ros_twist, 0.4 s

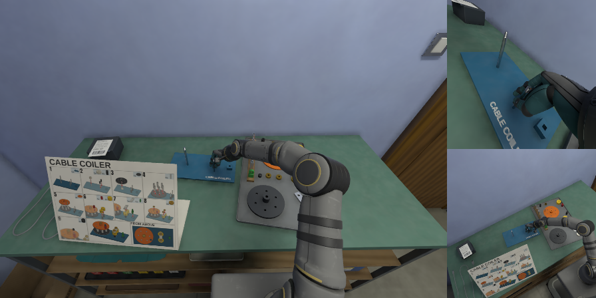R 589 190 54, -12 32 -94, 94 35 0, 0, tips 15 35 100, 21 53 108, 5 31 97. Base. Camera 23 157 675, 74 -1 -67, -2 -100 0

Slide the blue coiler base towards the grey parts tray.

twist: {linear: {x: 0.000, y: 0.000, z: 0.000}, angular: {x: 0.00, y: 0.00, z: 0.00}}
gripper: {position: 0.038}
thumb: {thumb_x: -0.001, thumb_y: -0.022, thumb_z: 0.002}
index: {index_x: -0.006, index_y: 0.011, index_z: -0.005}
middle: {middle_x: 0.001, middle_y: 0.057, middle_z: 0.003}
cmd_vel: {linear: {x: 0.000, y: 0.000}, angular: {z: 0.000}}
